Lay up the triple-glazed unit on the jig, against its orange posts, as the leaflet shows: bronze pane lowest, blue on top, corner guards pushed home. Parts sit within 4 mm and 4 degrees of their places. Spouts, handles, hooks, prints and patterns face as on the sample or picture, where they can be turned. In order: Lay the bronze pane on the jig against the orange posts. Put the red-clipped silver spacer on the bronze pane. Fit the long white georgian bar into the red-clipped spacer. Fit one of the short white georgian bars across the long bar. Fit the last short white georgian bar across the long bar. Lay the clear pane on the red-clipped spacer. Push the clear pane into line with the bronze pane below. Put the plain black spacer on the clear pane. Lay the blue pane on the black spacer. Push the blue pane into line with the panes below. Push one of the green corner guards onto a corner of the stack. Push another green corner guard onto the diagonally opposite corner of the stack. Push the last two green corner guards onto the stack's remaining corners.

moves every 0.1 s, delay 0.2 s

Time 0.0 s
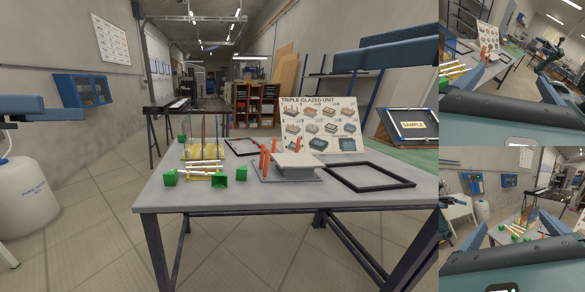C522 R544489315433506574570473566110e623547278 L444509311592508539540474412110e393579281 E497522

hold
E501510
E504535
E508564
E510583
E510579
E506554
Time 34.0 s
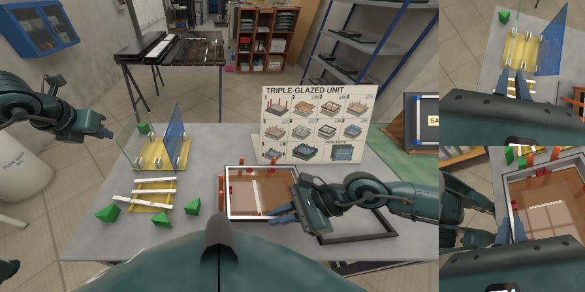C545 R534610295430572500499499600010e632546257 L417576339500584554600500500016e369552257 E500545

hold
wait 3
R499507503
R498513506500500499500
R497512506
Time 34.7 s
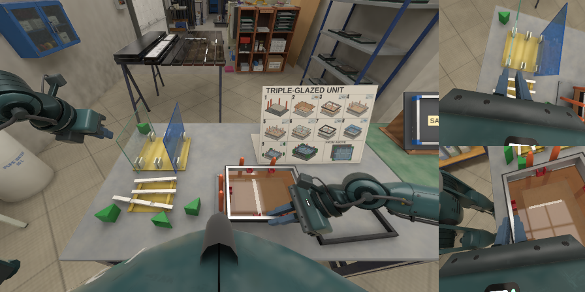C545 R534611295430572500499499600010e632546257 L417576339500584554600500500016e369552257 E500545

R497507505e497501510
R498503502501500500500
hold
hold
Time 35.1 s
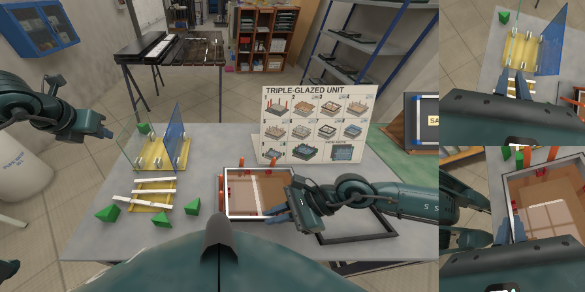C545 R532615297431572499499500600010e631548262 L417576339500584554600500500016e369552257 E500545

R500500500500500500514
hold
hold
hold
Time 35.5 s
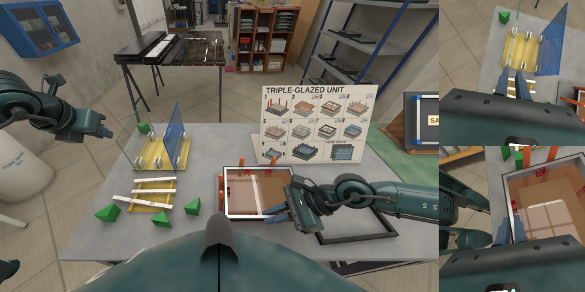C545 R532615297431572500499499600011e631547262 L417576339500584554600500500016e369552257 E500545

R501499500
R501490500
R500480500
R499476500
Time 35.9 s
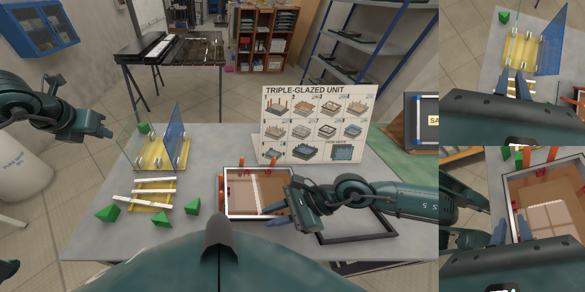C545 R532615297431572500499499600024e631547262 L417576339500584554600500500016e369552257 E500545

R500479500
R500487500
hold
hold
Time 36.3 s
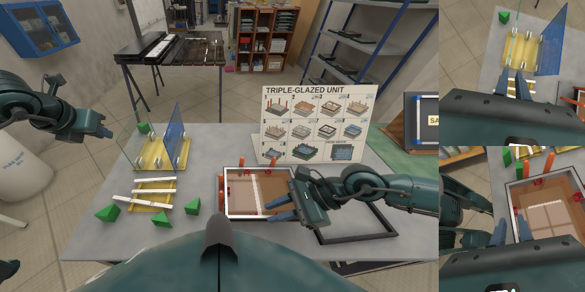C545 R532606297431572500499499600024e632545259 L417576339500584554600500500016e369552257 E500545

hold
R485493503500501499500 L489499500
R469485506 L479499501
R457480508500501498500 L475500501
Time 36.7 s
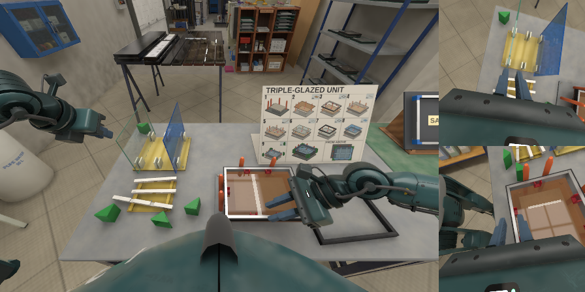C545 R532605297431573500499499600024e632544259 L417576339500584554600500499016e369552257 E500545

R453481509500502498503e472500555 L478500501
R451486510500503498500 L487499500
R450493510499503498500
R449501510499503498500 L499501500
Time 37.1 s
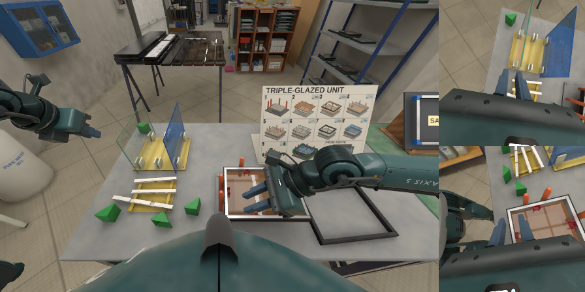C545 R514598301433574502501498600027e624546277 L407576339500584554600500500016e366547250 E500545

R449508510500503498500
R450513510500503498500e447511539
R451516510500502498500
R451518510500502498500
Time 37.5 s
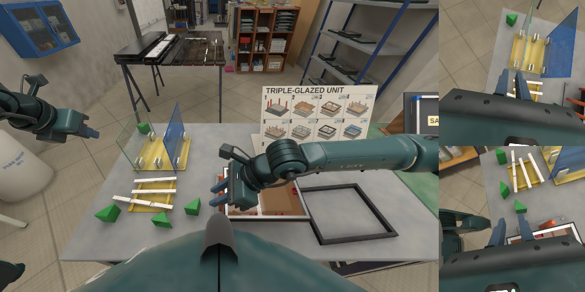C545 R492599305436576504505499600027e605549299 L407576339500584554600500500016e366545249 E500545

R451518509500503498500
R451517509500503498500
R451518510499503498500e447512511
R451518510499503498500e447510507
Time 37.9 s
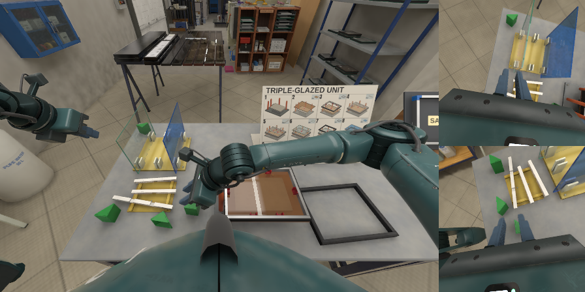C545 R471606309438578506508499600027e583555310 L407576339500584554600500500016e366545249 E500545

R451518510500503498500e447510503 L500500500
R452518510500503498500e448510499
R453518510500502498500e449507496
R457516509500502498500e453507493
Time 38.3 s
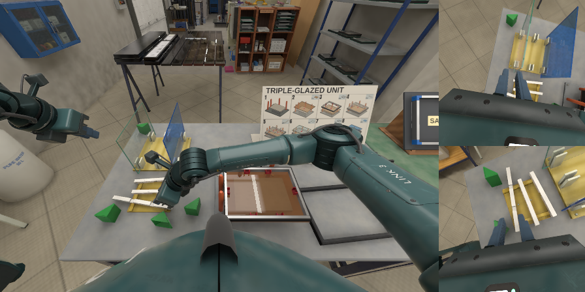C545 R450613313441580508512500599027e560559313 L407576339500584554600500500016e366545249 E500545

R465513508500502498500e461506491
R480508505
hold
hold
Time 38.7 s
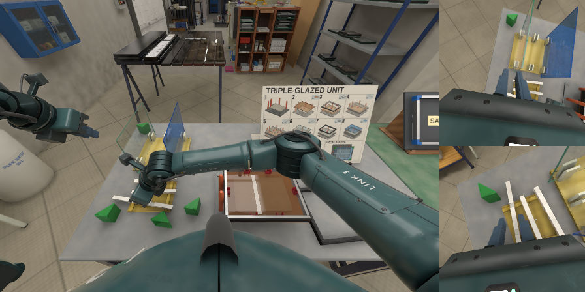C545 R433619316444582509515500599027e540562310 L407576339500584554600500500016e366546249 E500545

R501501501
hold
hold
hold
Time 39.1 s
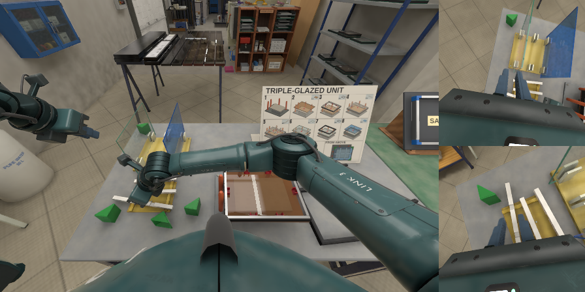C545 R433619316444582509515500599027e538563310 L407576339500584554600500500016e366545249 E500545

R497511501
R494522501501501500500
R493524501
R496520500
R499516501500500501500
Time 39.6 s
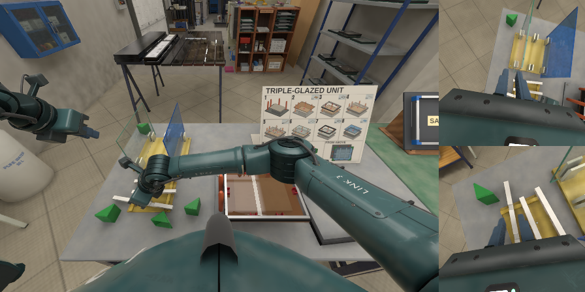C545 R432624316444582510516499599027e537565308 L407576339500584554600500500016e366545249 E500545

R500513500
R500508500
hold
hold
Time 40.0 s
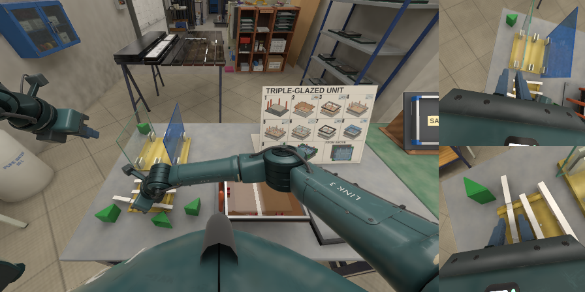C545 R431631317443582510516499599027e535569306 L407576339500584554600500500016e366545249 E500545

R500500500
hold
hold
hold
R500500500500500500481
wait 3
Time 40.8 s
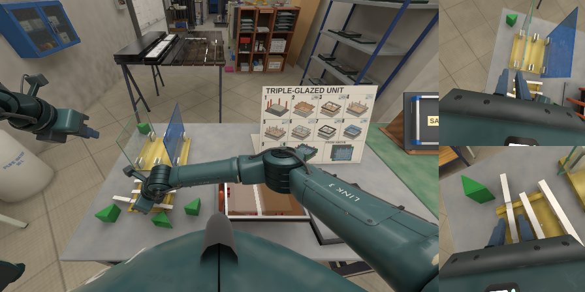C545 R431632317443582510516499599024e535570306 L407576339500584554600500500016e366545249 E500545

hold
hold
R502492500
R505478500
R513466500
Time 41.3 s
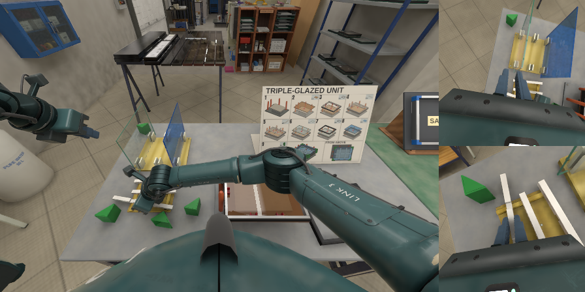C545 R431632317443582510516499599011e535570306 L407576339500584554600500500016e366545249 E500545

R524462500500499500500
R531460501499498500500
R534460501499498500500
R534460500500498499500
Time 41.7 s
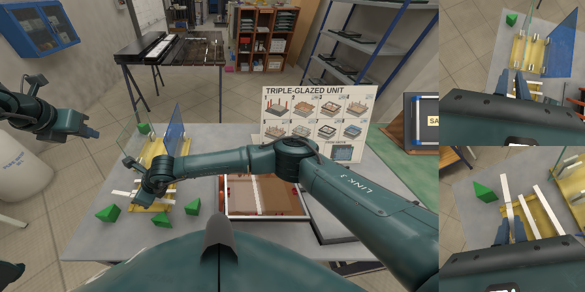C545 R436620316443581510516499599011e542564310 L407576339500584554600500500016e366545249 E500545

R534460500500497499500e535473508
R534460501
R536462501499498500500
R540469501500498500500
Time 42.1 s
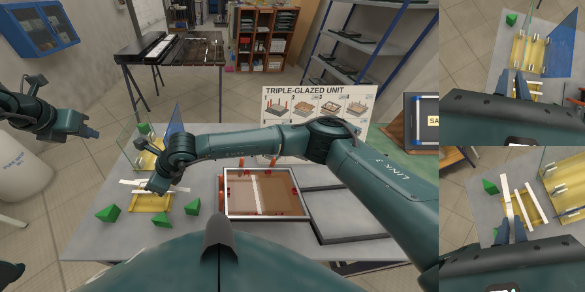C545 R450603317443582508513499599011e557554315 L407576339500584554600500500016e366545249 E500545

R546482501500498500500
R550494501499498500500
R552501501499497500500
R553505501
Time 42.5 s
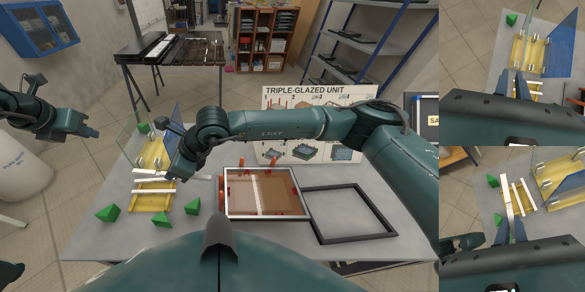C545 R467590317443582507510499599011e574546314 L407576339500584554600500500016e366545249 E500545

R553506501500498500500e550499475
R552506501500498500500
R552506501500498500500
R552506500500498500500
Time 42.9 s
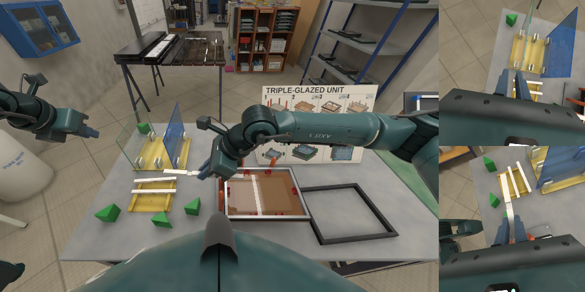C545 R492591318442582505506499600011e601547302 L407576339500584554600500500016e366545249 E500545

R552506501500498500500
R552506501500498500500
R551506501500498499500
R550510501499498499500
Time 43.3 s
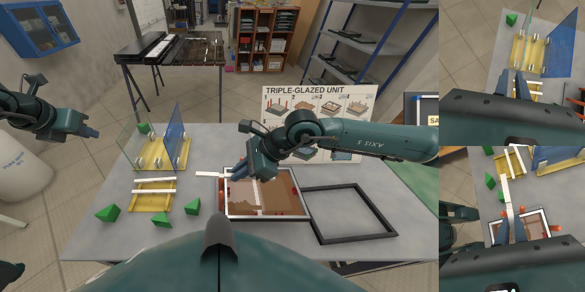C545 R511593318442581503504499600011e614547291 L407576339500584554600500500016e366545249 E500545

R545518501499498500500
R533527501500498500500e512502477
R516533500500498500500e504505491
R504528500e499507500
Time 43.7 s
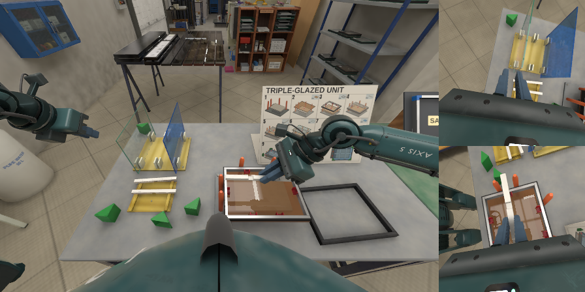C545 R532598319442582501501499600011e625547275 L407576339500584554600500500016e366545249 E500545

R500515500e499505501
R500504500e499499502
Re500500500
hold
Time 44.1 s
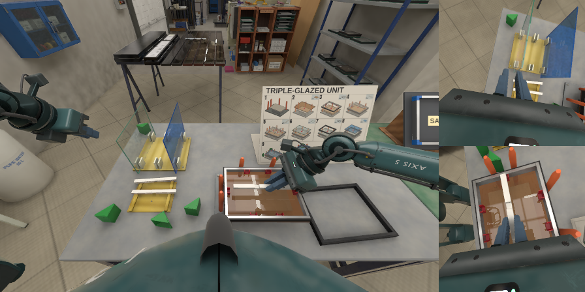C545 R536609319442581500499500600011e626549273 L407576339500584554600500500016e366545249 E500545

hold
hold
hold
R491502501501500499500
R484505501
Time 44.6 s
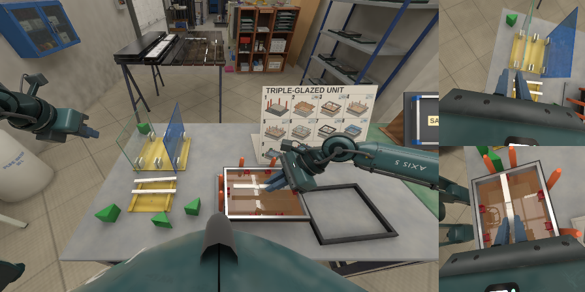C545 R536609319442582500499500600011e626549273 L407576339500584554600500500016e366545249 E500545

R486509501
R495512500
R500513500501500500500
R501512499
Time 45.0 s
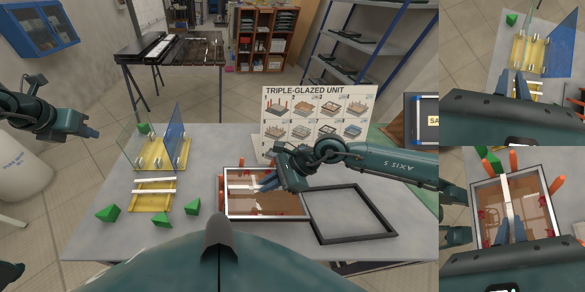C545 R532611319443582501499499600011e624551276 L407576339500584554600500500016e366545249 E500545

R500513499
R499512499
R499513499
hold
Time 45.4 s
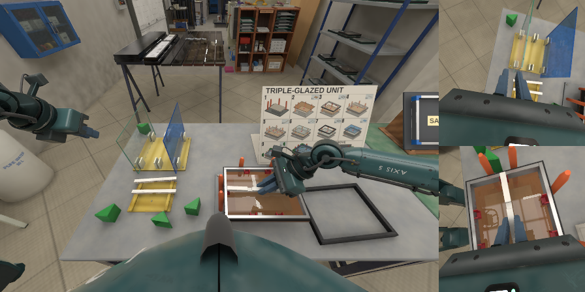C545 R532614320442581502499497600011e624553277 L407576340500584554600500500016e366545249 E500545

R500510499
R501507499
R501506499
hold
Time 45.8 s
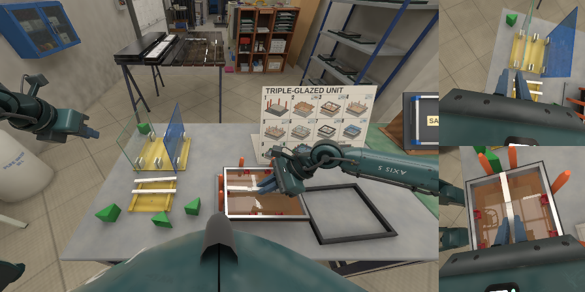C545 R532614320442581502499497600011e624552277 L407576340500584554600500500016e366545249 E500545

hold
hold
R502499499
R504493499499501498500
R509489500499500497500
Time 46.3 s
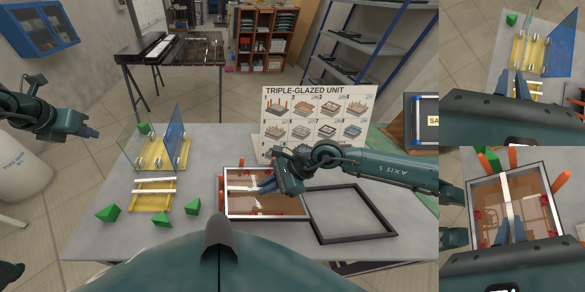C545 R532614319442581502499497600011e624552276 L407576339500584554600500500016e366545249 E500545

R514489500499500496500
R511493500499500497500
hold
hold
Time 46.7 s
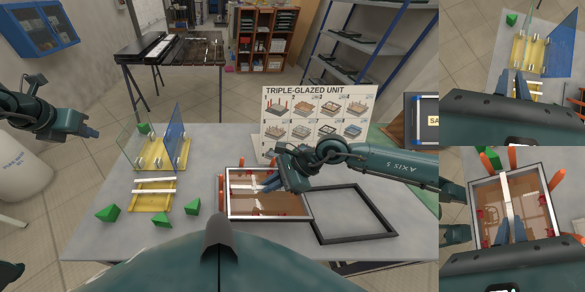C545 R535610319445584501500499600011e625550275 L407576339500584554600500500016e366545249 E500545

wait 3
R500500500
hold
hold
R496501500500499499500
R492503499501499499500
R493507499
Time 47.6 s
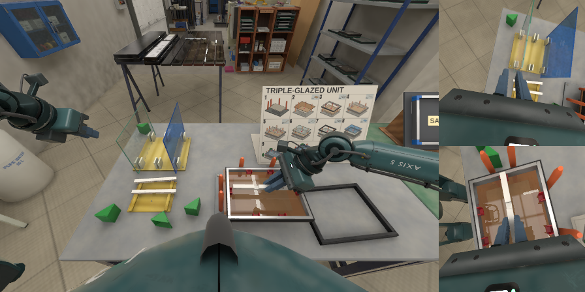C545 R536610319446584501500499600011e625550274 L407576339500584554600500500016e366545249 E500545

R497511499
R500513500e498501503
R500513500
R499511501
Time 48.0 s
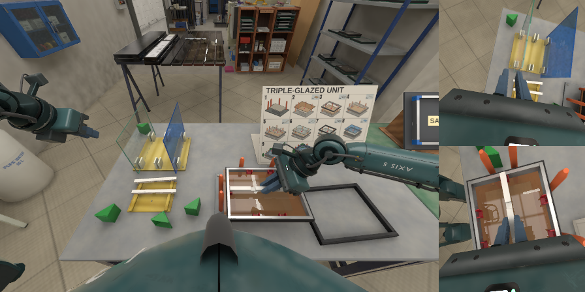C545 R534612319447585501499498600011e624551276 L407576339500584554600500500016e366545249 E500545

R498509500
hold
hold
R502504499
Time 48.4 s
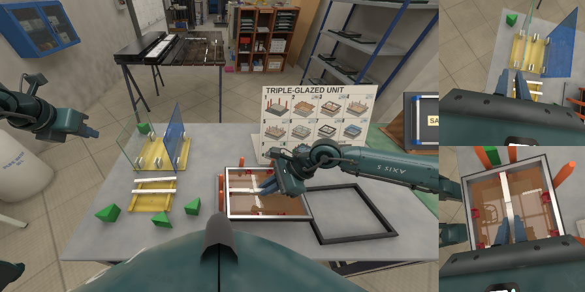C545 R533616319446584501499498600011e623551278 L407576340500584554600500500016e366545249 E500545

R502501499
R502501499
hold
hold
